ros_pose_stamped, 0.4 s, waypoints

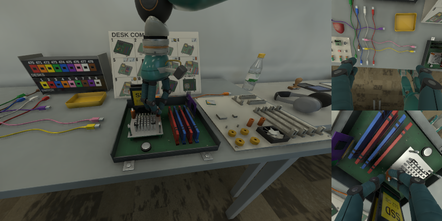R 487 -32 59, 1 0 -100, -70 72 -1, 7, tips 0 -13 145, 12 12 147, -12 12 147. L 511 372 313, 0 1 -100, 0 -100 -1, 126, tips 0 75 145, 12 -74 147, -12 -74 147. Base. Head -8 33. Camera 196 -13 235, 83 -12 -54, -14 -99 0
right_pose: {position: {x: 0.4871, y: -0.0317, z: 0.0591}, orientation: {x: -0.377, y: 0.926, z: -0.003, w: 0.003}}
right_gripper: {position: 0.0075}
right_thumb: {thumb_x: 0.0000, thumb_y: -0.0127, thumb_z: 0.1454}
right_index: {index_x: 0.0115, index_y: 0.0117, index_z: 0.1467}
right_middle: {middle_x: -0.0115, middle_y: 0.0120, middle_z: 0.1467}
left_pose: {position: {x: 0.5112, y: 0.3716, z: 0.3131}, orientation: {x: -1.000, y: 0.001, z: -0.001, w: 0.003}}
left_gripper: {position: 0.1261}
left_thumb: {thumb_x: 0.0000, thumb_y: 0.0751, thumb_z: 0.1454}
left_index: {index_x: 0.0115, index_y: -0.0741, index_z: 0.1465}
left_middle: {middle_x: -0.0115, middle_y: -0.0741, middle_z: 0.1465}
base: {forward: 0.0000, left: 0.0000, turn_left: 0.000}
head: {pan: -0.141, tilt: 0.575}

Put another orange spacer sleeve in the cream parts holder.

right_pose: {position: {x: 0.4871, y: -0.0317, z: 0.0631}, orientation: {x: -0.381, y: 0.925, z: -0.003, w: 0.003}}
right_gripper: {position: 0.0000}
right_thumb: {thumb_x: 0.0000, thumb_y: -0.0046, thumb_z: 0.1422}
right_index: {index_x: 0.0115, index_y: 0.0048, index_z: 0.1445}
right_middle: {middle_x: -0.0115, middle_y: 0.0052, middle_z: 0.1445}
left_pose: {position: {x: 0.5111, y: 0.3715, z: 0.3126}, orientation: {x: -1.000, y: 0.001, z: -0.001, w: 0.003}}
base: {forward: 0.0000, left: -0.0002, turn_left: 0.000}
head: {pan: -0.133, tilt: 0.568}
